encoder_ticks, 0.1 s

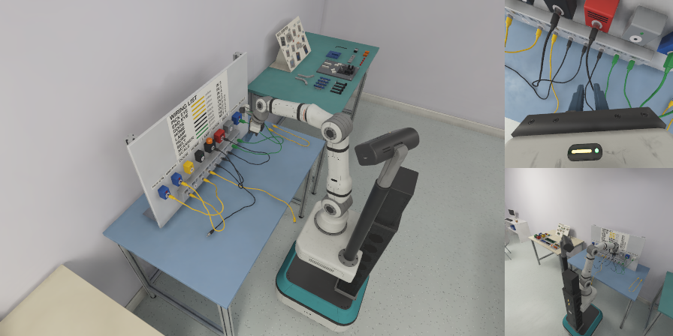R joints 14 8 98 16 58 -46, 581 -75 240, 34 15 -93, 43 -90 1, 18. Torso joints 349. Base. Camera -20 948 1254, 34 -60 -72, -87 -49 0
2205,2136,3163,2229,2703,1528,18,349,0,0,2048

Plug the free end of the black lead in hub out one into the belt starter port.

2134,2112,3220,2225,2704,1490,18,349,0,0,2048
